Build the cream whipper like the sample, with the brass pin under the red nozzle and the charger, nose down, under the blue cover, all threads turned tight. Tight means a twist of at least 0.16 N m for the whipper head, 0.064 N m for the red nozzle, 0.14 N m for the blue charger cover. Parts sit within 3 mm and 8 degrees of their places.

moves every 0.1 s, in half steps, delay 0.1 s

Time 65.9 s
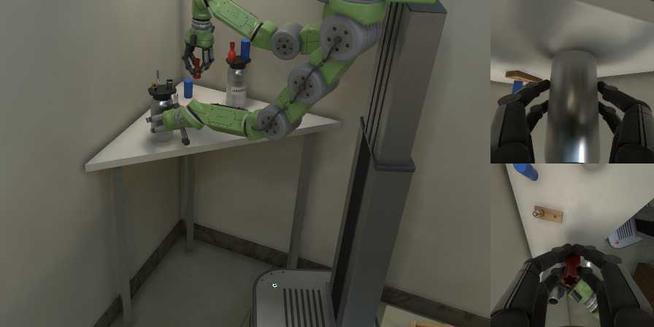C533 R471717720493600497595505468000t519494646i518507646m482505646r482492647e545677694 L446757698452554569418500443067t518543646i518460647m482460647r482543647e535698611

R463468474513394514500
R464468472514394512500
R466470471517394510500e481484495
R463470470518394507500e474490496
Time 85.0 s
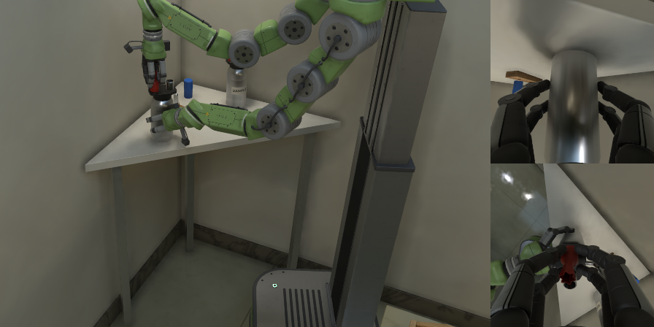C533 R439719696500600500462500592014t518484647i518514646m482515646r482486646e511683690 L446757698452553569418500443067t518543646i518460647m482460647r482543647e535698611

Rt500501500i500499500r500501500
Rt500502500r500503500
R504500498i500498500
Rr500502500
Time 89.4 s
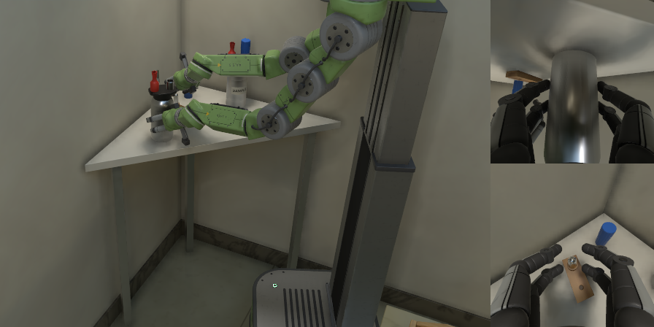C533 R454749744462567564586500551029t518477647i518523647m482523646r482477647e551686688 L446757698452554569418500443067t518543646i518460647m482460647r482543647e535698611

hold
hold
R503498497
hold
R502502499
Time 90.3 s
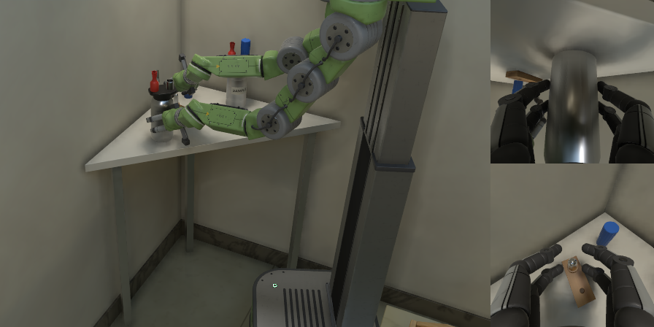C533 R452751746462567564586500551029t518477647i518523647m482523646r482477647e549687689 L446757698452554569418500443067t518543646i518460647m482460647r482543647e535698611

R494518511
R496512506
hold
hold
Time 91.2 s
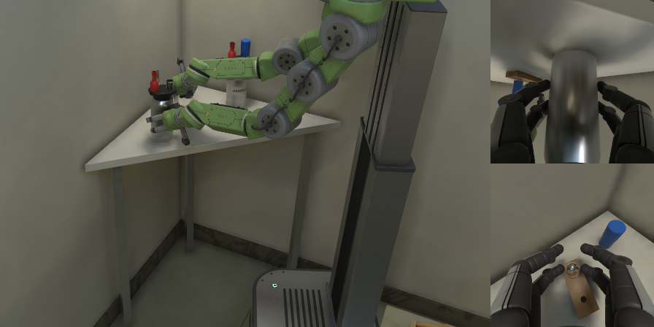C533 R451755748462567564586500551022t518482647i518520647m482519646r482480647e546688690 L446757698452554569418500443067t518543646i518460647m482460647r482543647e535698611

Ri500495500m500497500r500505500
Rt500502499i500497499m500497499r500503499
Rt500505498i500493497m500492497r500508497
Rt500507496i500490495m500487494r500512494
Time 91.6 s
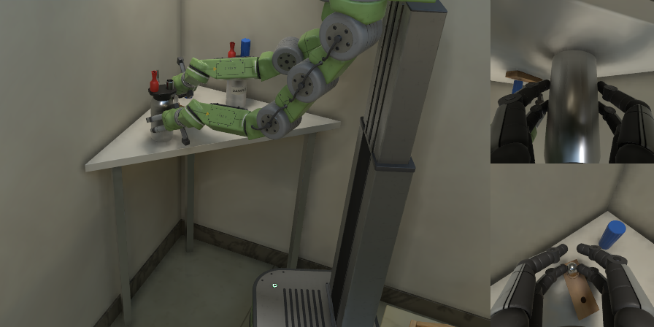C533 R451755748462567564586500551012t518486646i518514647m482515647r482484647e546688690 L446757698452554569418500443067t518543646i518460647m482460647r482543647e535698611

Ri500491496m500487495r500512495
hold
Rt500501500
R502492499t500501500
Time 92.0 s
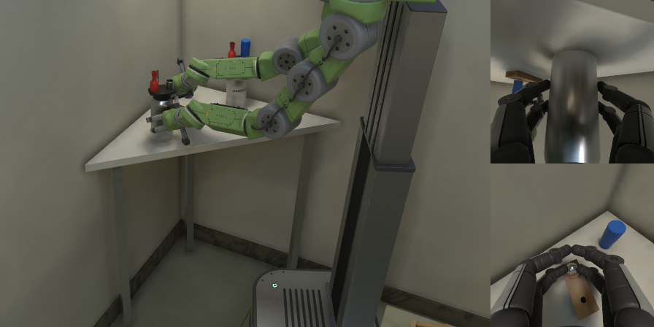C533 R451755748462567564586500551000t518492643i518506642m482514646r482485646e546688690 L446757698452554569418500443067t518543646i518460647m482460647r482543647e535698611

R502480499t500499501i500502501m500492497r500507497
R502464499t500501500i500498500m500488495r500511496
R501446497i500498499
R502426488499500498500t500502499
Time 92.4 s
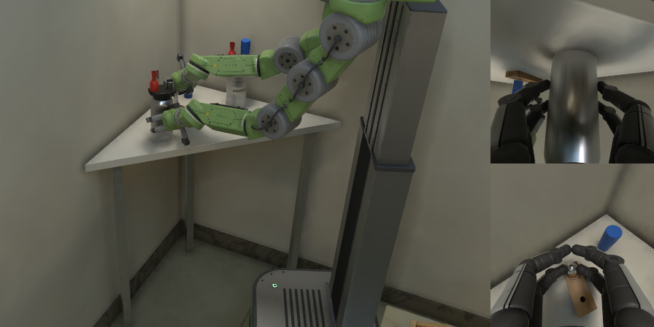C533 R451749748462567564586500551000t518492644i518506643m482514646r482484646e547686690 L446757698452554569418500443067t518543646i518460647m482460647r482543647e535698611

R502400475497500493500
R501382462495502489500
R500374459495504487500t500496502i500505502m500495499r500504499
R499372457492506486500i500507502m500496499r500503499e477464497
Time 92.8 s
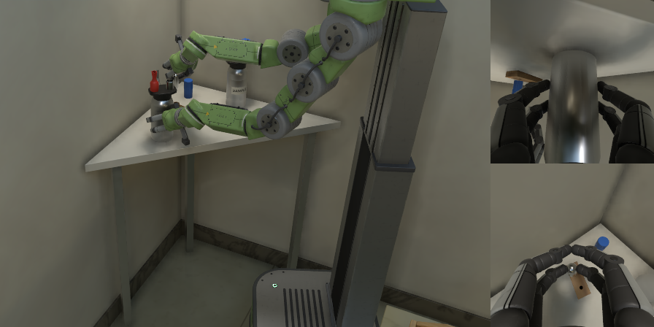C533 R451730743466570562586497551000t518492643i518506643m482514646r482484646e549680689 L446757698452554569418500443067t518543646i518460647m482460647r482543647e535698611

R499374457492504486500i500505502r500504499e468472496
R499374457492504486500t500502499i500497499m500490496r500510497e460476498
R501374456495504487500t500505498i500493498m500487495r500512496e451470497
R500374450495504487500e443468494
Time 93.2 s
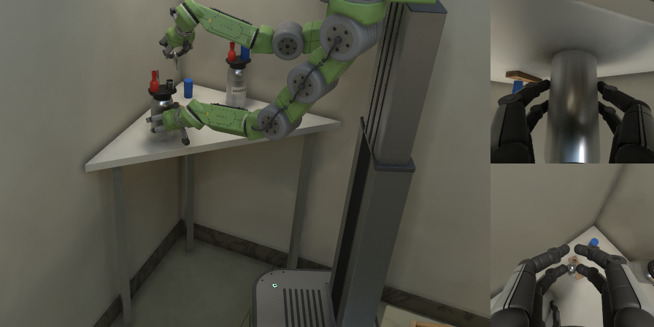C533 R451705735474576559587492549003t518490645i518510644m482514646r482484646e544674688 L446757698452554569418500443067t518543646i518460647m482460647r482543647e535698611

R499378442497502488500r500512495e441464488 Le498496501
R494402429502500490500i500498499e448470481
R486452415512494497500t500496501i500505501m500495498r500504498
R482512408519488503500t500495502i500506502m500496499r500503499
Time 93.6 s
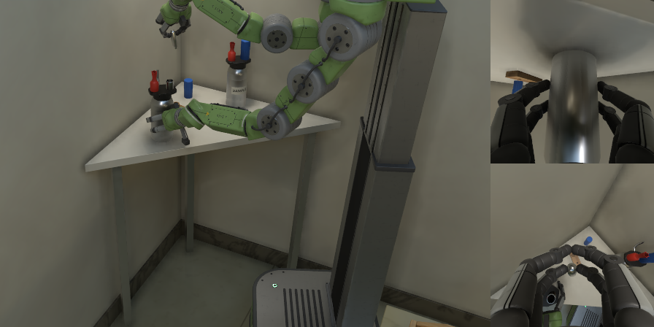C533 R450684723479578559586486549000t518493644i518506643m482514646r482485646e534668686 L446757698452554569418500443067t518543646i518460647m482460647r482543647e535698611

R486560415524484510500t500497501m500495498r500504498
R495582428518480516500t500502499i500497499m500490496r500510497
R514566442502472525500t500505498i500493497m500488495r500513496
R528538458488468527500m500488495
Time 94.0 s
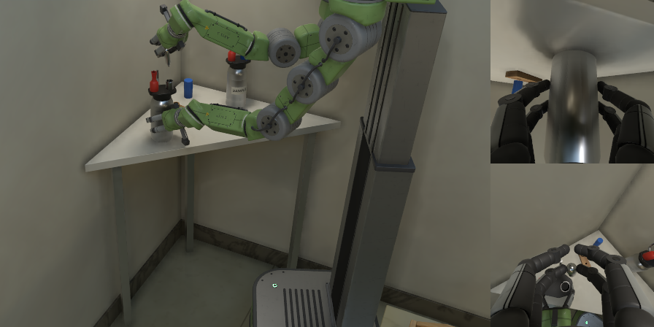C533 R447695706465567565581486557003t518490644i518510644m482513646r482484646e539676679 L446757698452554569418500443067t518543646i518460647m482460647r482543647e535698611

R527526477486478519500
R518522490491488510500
R505512496497496503500
hold
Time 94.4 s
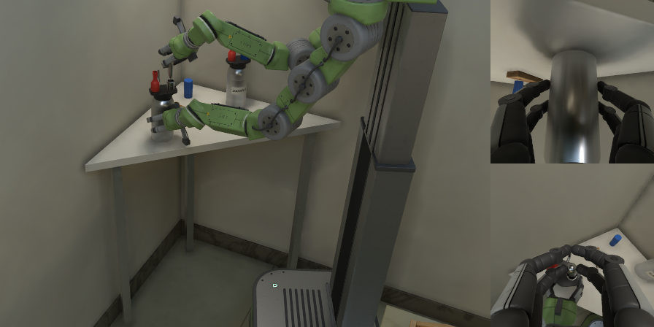C533 R451701702449567554573500569000t518492644i518506642m482513646r482484646e554685682 L446757698452554569418500443067t518543646i518460647m482461647r482543647e535698611

hold
hold
R504500498 Lt501482497i499530493m499530493r499467493
R506504498
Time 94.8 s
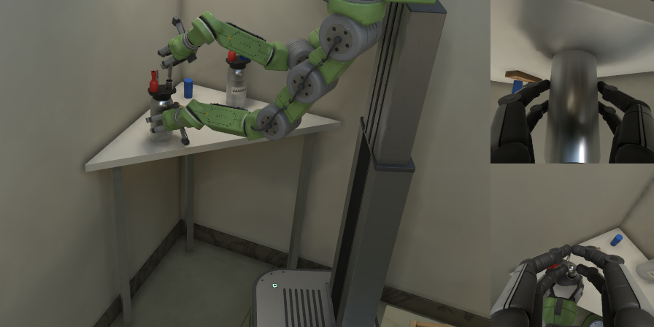C533 R450701702449567554573500569000t518492644i518506642m482513646r482484646e554685682 L446757698452554569418500443067t518543646i518460647m482460647r482543647e535698611

R503512497499500498500
R503518497 Li499530493m499530493r499466492
R501522497
R502524499
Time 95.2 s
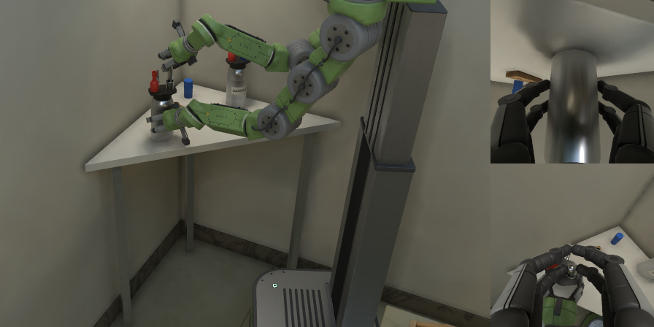C533 R450705702450567554573500569000t518492644i518506642m482513646r482484646e555686682 L446757698452554569418500443067t519543646i518460647m482461647r482543647e535698611

R502524499
R504522498r500512495
R503514497
hold
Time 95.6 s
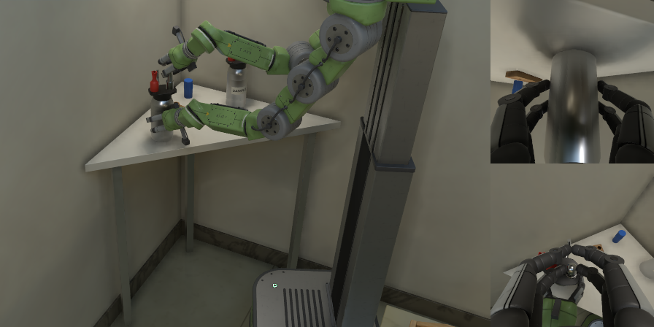C533 R450709702449567554573500569000t518492644i518506642m482513646r482484646e555687682 L446757698452554569418500443067t519543646i518460647m482460647r482543647e535698611

hold
hold
Rt500500499i500499500m500490496r500510496
Rt500494501i500506502m500497498r500503498
Rt500488503i500513504m500505500r500496500
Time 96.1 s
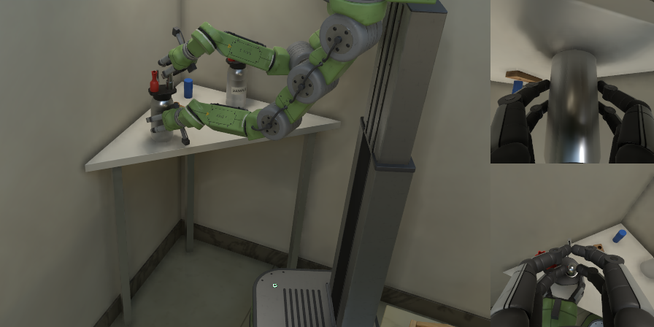C533 R450710702449567554573500569000t518492643i518506643m482514646r482484646e555687682 L446757698452554569418500443067t519543646i518460647m482461647r482543647e535698611

Rt500487503i500515504m500508501r500494501
Rm500509501r500494501
Rm500506501
Rm500502500r500498500
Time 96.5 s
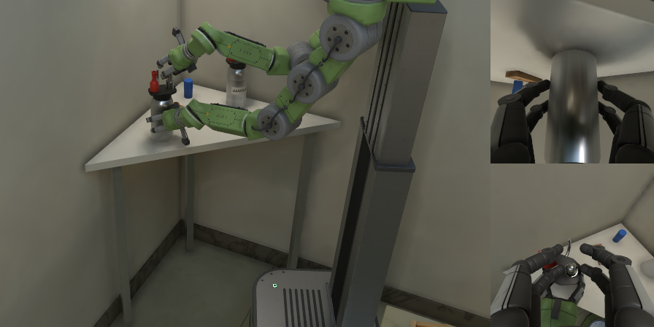C533 R450710702449567554573500569026t518479646i518520647m482521647r482479646e555687682 L446757698452554569418500443067t519543646i518460647m482461647r482543647e535698611

hold
hold
R509484492t500497500i500504500m500503500r500497500
R514470487499502498500
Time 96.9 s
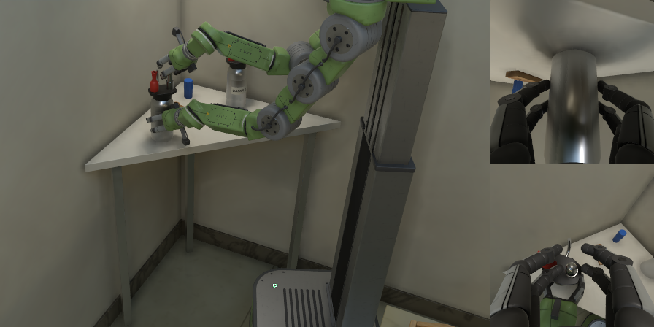C533 R450710702450567554573500569027t518478647i518522647m482522647r482478646e555687682 L446757698452554569418500443067t519543646i518460647m482461647r482543647e535698611

R501460502497508488500i500503500
R485460526492516475500m500501500
R477476558483522466500
R479500583475524463500
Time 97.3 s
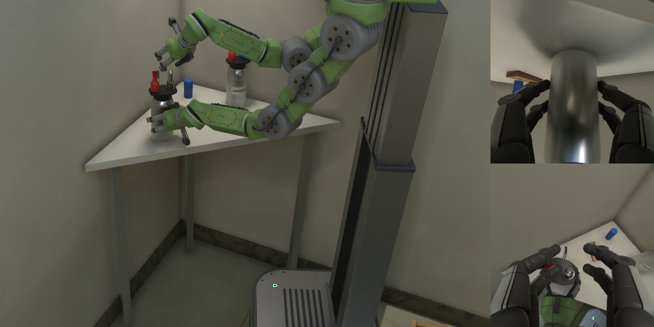C533 R450703704462575554577494563034t518475647i518525647m482525647r482475646e549682681 L446757698452554569418500443067t519543646i518460647m482461647r482543647e535698611

R495522600469520468500
R515536607465518474500
R530544607464514481500
R534546605463514485500 Lt499482498r500467493
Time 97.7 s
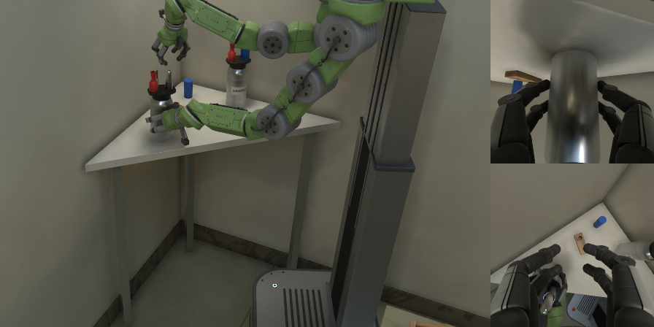C533 R451710727489593536584489553034t518475647i518525647m482525647r482475646e531673691 L446757698452554569418500443067t519543646i518460647m482461647r482543647e535698611

R533552603464514487500
R532554601466514486500
R530558600469514489500
R527562599473514492500
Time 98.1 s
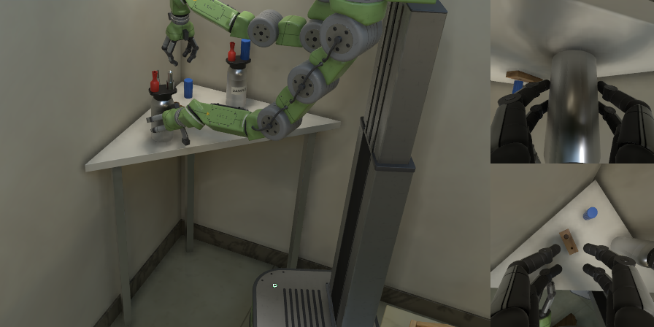C533 R457720746500599515588493547034t518475647i518525647m482525647r482475646e527671702 L446757698452554569418500443067t518543646i518460647m482460647r482543647e535698611

R523570599479516496500
R518574594487516501500
R512578584494516507500
R507578569499514509500
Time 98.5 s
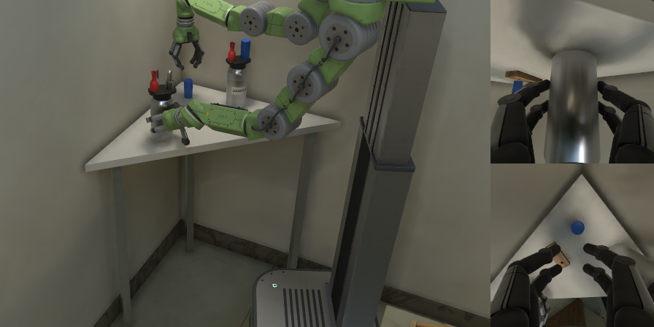C533 R461736766503600500592497538034t518475647i518525647m482525647r482475646e522670718 L446757698452554569418500443067t518543646i518460647m482460647r482543647e535698610

R504564540503510507500
R502546514
R500524500
R500508496
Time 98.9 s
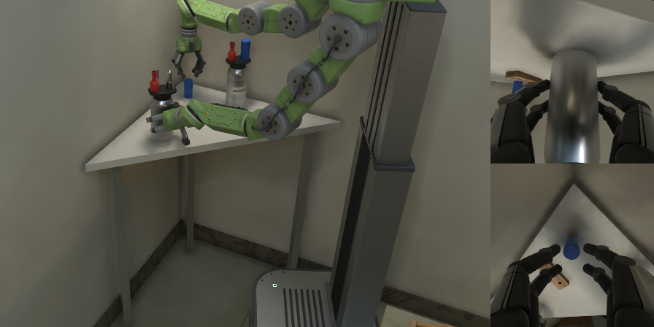C533 R461748774500600499595500532034t518475647i518525647m482525647r482475646e520672725 L446757698452554569418500443067t518543646i518460647m482460647r482543647e535698610

hold
hold
R501512497
R501524497
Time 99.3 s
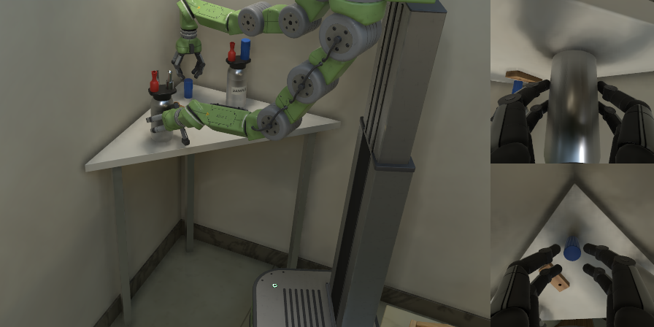C533 R461749774500600500595500532034t518475647i518525647m482525647r482475646e520673725 L446757698452554569418500443067t518543646i518460647m482460647r482543647e535698610

R501532497
R501528497
R503518497
R503504497
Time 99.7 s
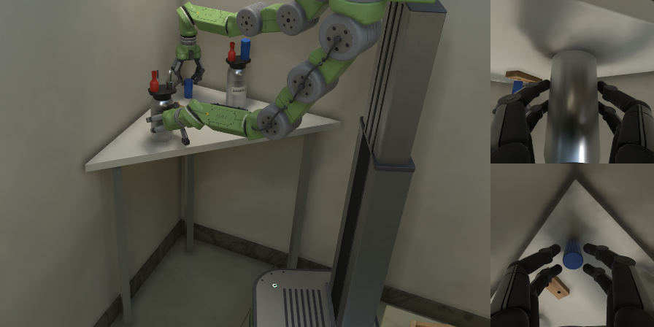C533 R461755774500600500595500533034t518475647i518525647m482525647r482475646e519673726 L446757698452554569418500443067t518543646i518460647m482460647r482543647e535698610

hold
hold
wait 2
Rt500506500i500494500m500494500r500505500
R506496498499500498500t500511500i500488500m500489500r500511500
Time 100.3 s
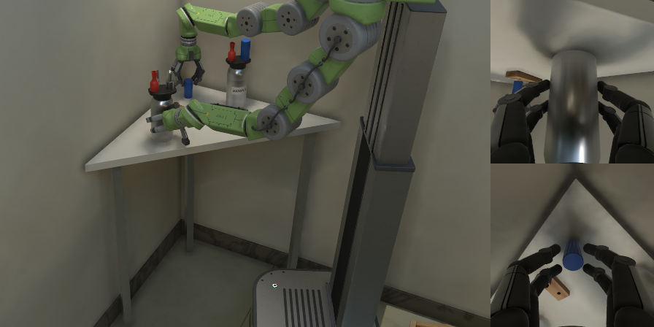C533 R461756774500600500595500533032t518476647i518524647m482524647r482476646e519673726 L446757698452554569418500443067t518543646i518460647m482460647r482543647e535698610

Rt500511500i500488500m500488500r500512500
Rt500503499i500495498m500495498r500505499
Rt500507497i500489496m500489496r500511496
Rt500511495i500484493m500483493r500516493
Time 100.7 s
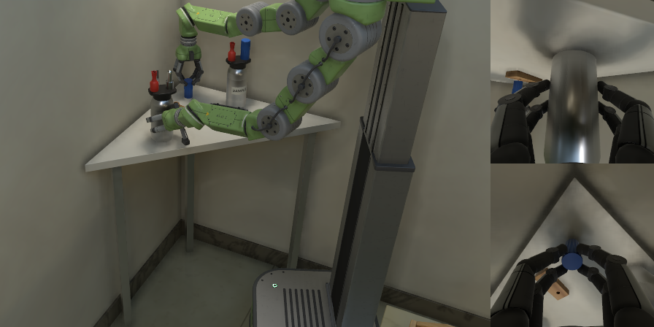C533 R461755774501600500595500533013t518485646i518514646m482515646r482484646e519673726 L446757698452554569418500443067t518543646i518460647m482460647r482543647e535698610

Rt500509497i500487495m500486495r500513495
hold
Rm500489496
hold
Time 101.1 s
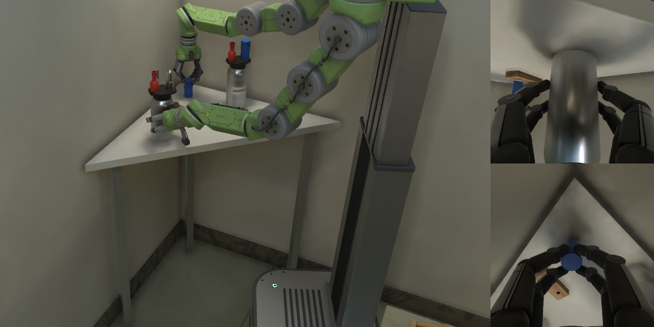C533 R461755774501600500595500533006t519488645i518510645m482512645r482487645e519673726 L446757698452554569418500443067t518543646i518460647m482460647r482543647e535698610

hold
R503482497
R502466490501498502500
R495444458501486502500
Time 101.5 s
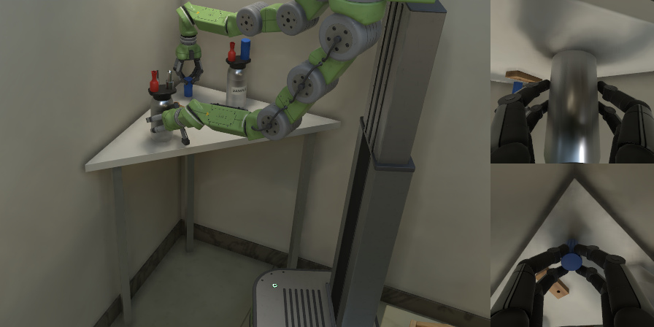C533 R461753774500600500595500533006t519488645i518510645m482512645r482487645e519673726 L446757698452554569418500443067t518543646i518460647m482460647r482543647e535698610

R490428421503472501500t500507497i500489496m500488495r500513495
R485418398503462501500t500509497i500487495m500486494r500515494
R483418388503454501500t499510496i500486494m500484493r500516493
R477420386503444501500i500485493r500517493
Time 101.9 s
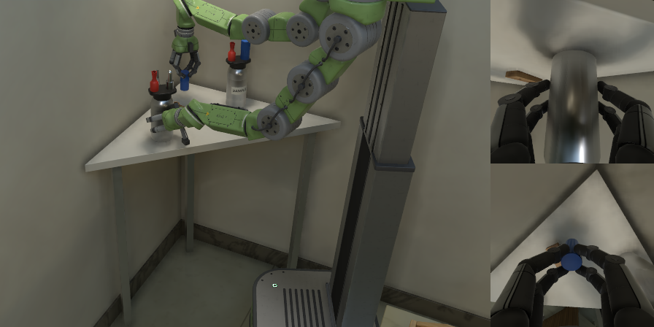C533 R458739758498600502586501551004t519489645i518510645m482511645r482487645e524675716 L446757698452554569418500443067t518543646i518460647m482460647r482543647e535698610

R476422388503434501500
R478422392503426501500e502466454 Le498496501
R479422394503422501500i500486493r500516493
R481418393502420499500
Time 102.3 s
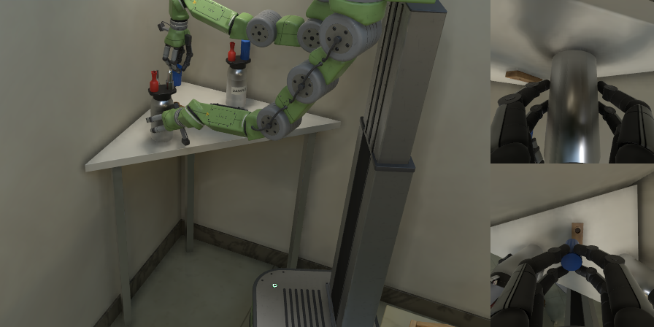C533 R453723736496600503553499585004t519490645i518510645m482511645r482487645e526672704 L446757698452554569418500443067t518543646i518460647m482460647r482543647e535698611

R486414395502422499500
R491406397501428497500
R497402401499436494500
R503396405499442492500
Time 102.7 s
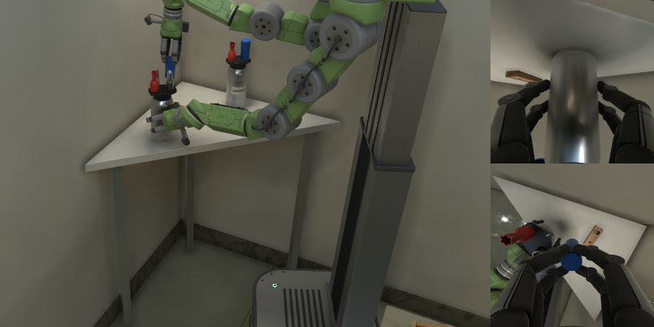C533 R450703713495600503498497600004t519490645i518510645m482511645r482487645e526659694 L446757698452554569418500443067t518543646i518460647m482460647r482543647e535698611

R506402413496448491500
R506442437497462493500
R504486464498480494500
R503508486498492496500
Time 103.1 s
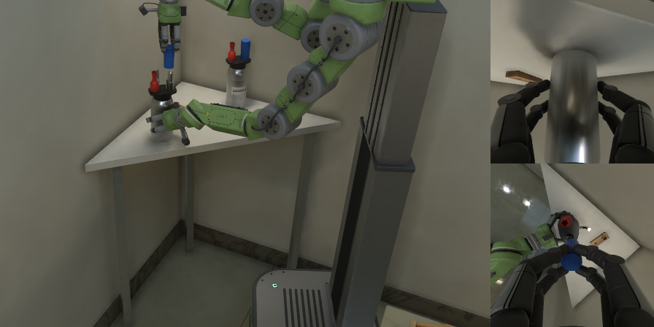C533 R451691701499600501472499596004t519490645i518510645m482511645r482487645e525649691 L446757698452554569418500443067t518543646i518460647m482460647r482543647e535698611

R502504495t499504498i500492497m500491496r500510496
hold
hold
Rt500506498i500491496m500490496r500511496
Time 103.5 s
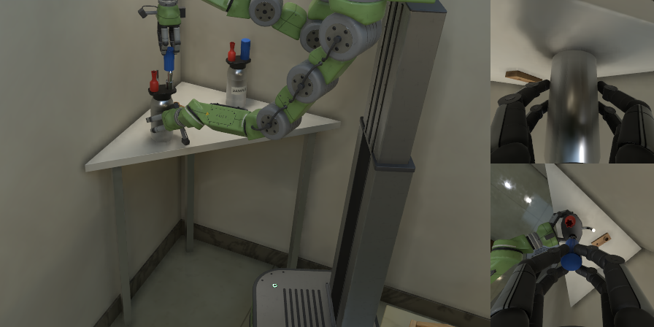C533 R451692700500600500470500596005t519489645i518510645m482512645r482487645e525649690 L446757698452554569418500443067t518543646i518460647m482460647r482543647e535698611

hold
R504500498
R504506500
R504514500
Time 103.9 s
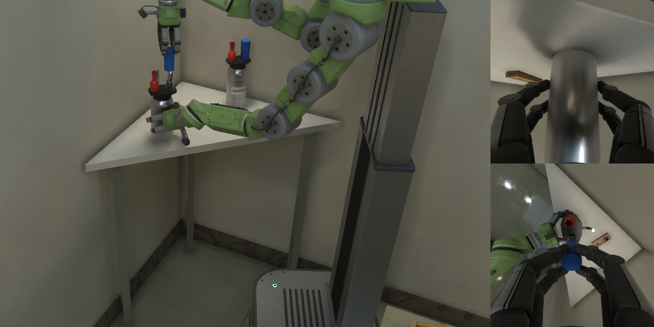C533 R451692700500600500470500596005t519489645i518510645m482512645r482487646e525649690 L446757698452554569418500443067t518543646i518460647m482460647r482543647e535698611

R504522498
R504526498
R503526497t499505498i500492497m500491497r500510497
R503524497
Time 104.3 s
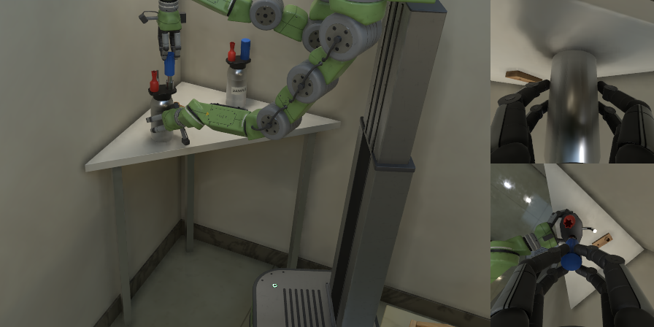C533 R451698700500600500470500596005t519489645i518510645m482512645r482487646e526653690 L446757698452554569418500443067t518543646i518460647m482460647r482543647e535698611

R503518497
R504510498
Rt499504498i500493497m500492496r500509496
Ri500494497
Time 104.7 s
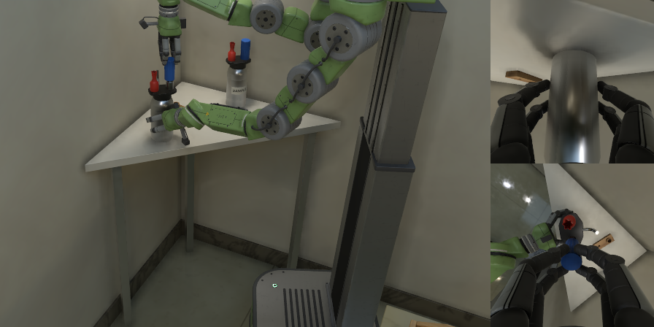C533 R451701700500600500470500596005t519489645i518510645m482512646r482487646e526655690 L446757698452554569418500443067t518543646i518460647m482460647r482543647e535698611

Rm500493497r500508497
Ri500493497m500492497
R501500497t500506498i500491496m500490496r500511496
Ri500490496m500489495r500511495
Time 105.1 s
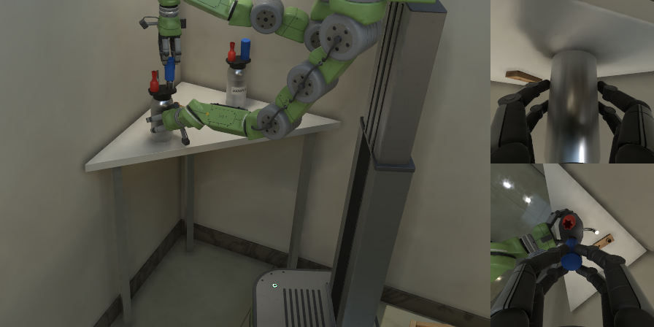C533 R451701700500600500470500596005t519489645i518511645m482512645r482487646e526655690 L446757698452554569418500443067t518543646i518460647m482460647r482543647e535698611

R499502498
R501506497m500489496
R501510497i500491497m500490497
R504510498
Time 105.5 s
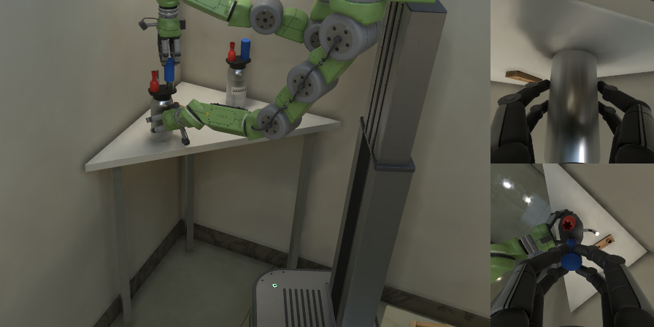C533 R451702700500600500471500596005t519489645i518510645m482512645r482487645e526655690 L446757698452554569418500443067t518543646i518460647m482460647r482543647e535698611

R504510498
R504514498
R503518497t499506497i500489495m500488495r500512496
R501498497500500500500t499507497i500488495r500512496 L501498497500500500500
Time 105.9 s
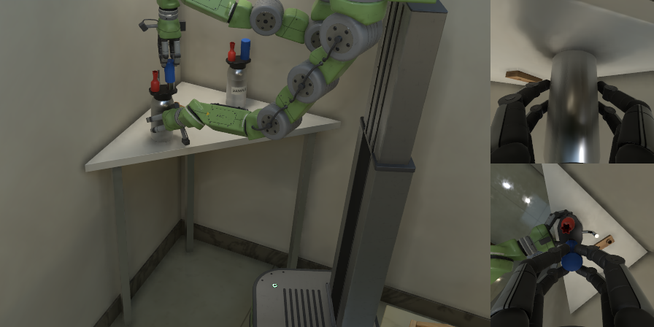C533 R451703700500600500471500596005t519490645i518511646m482512645r482488644e526656690 L446757698451553569418499443067t518543646i518460647m482460647r482543647e535698611

Rt499506497
hold
R504500498m500488495
hold
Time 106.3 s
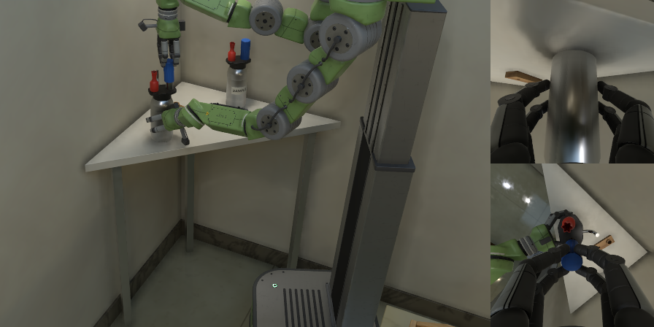C533 R450703700500600500471500596005t519490645i518511645m482511645r482488645e526656690 L446757698452554569418500443067t518543646i518460647m482460647r482543647e535698611

hold
Rt499507497i500487494m500487494r500514495
R506500498499500498500t499508497m500486494r500514494 L502498499
R506502498
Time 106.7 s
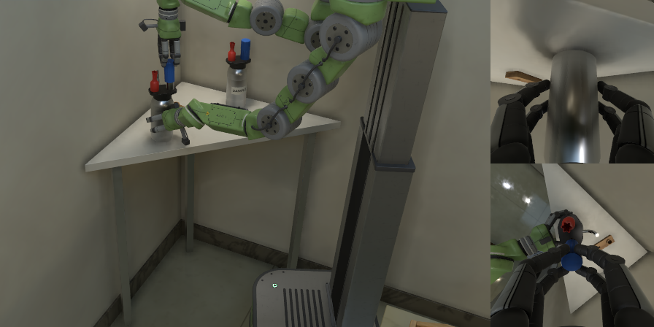C533 R451703700500600500471500596005t519490645i518510645m482511645r482488645e526656690 L446757698452554569418499443067t518543646i518460647m482460647r482543647e535698611

R506506498i500487494
R503506497t499504498i500492497m500492497r500508497
R503508497i500493497
R503508497t499503498
